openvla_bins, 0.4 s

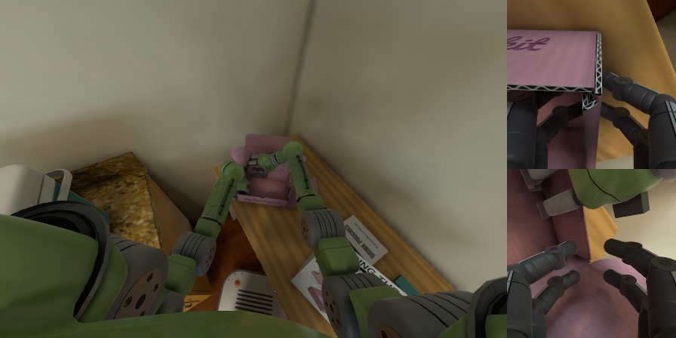R -13 -1 840, -68 26 69, -68 -58 -45, 26, tips 18 -21 146, 18 21 147, -18 21 147, -18 -21 147. L -66 107 899, 8 39 92, -99 -11 13, 14, tips 19 14 144, 18 -16 144, -18 -13 144, -18 13 144. Base. Camera 814, 0 -59 -81

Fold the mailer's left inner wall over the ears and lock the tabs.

107 128 134 128 128 128 25 128 132 128 128 123 128 128 124 128 128 132 128 128 128 128 128 128 128 24 128 128 128 128 128 128 128 128 128 128 128 128 128 128 128
